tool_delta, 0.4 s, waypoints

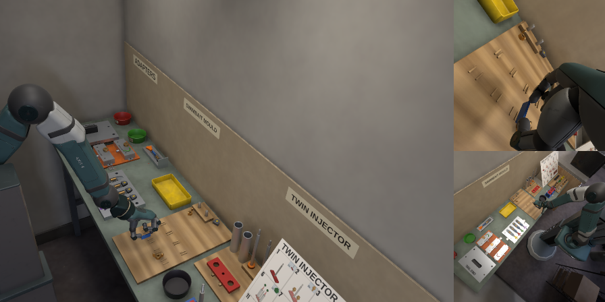R -166 991 870, 15 97 -21, 83 0 56, 17, tips 17 24 107, 18 68 108, 7 44 64. Base. Camera 1069, 7 57 82, 99 -12 0

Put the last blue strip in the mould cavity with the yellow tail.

R500500500500500500485t500502499i500496499m500500500 B511500500
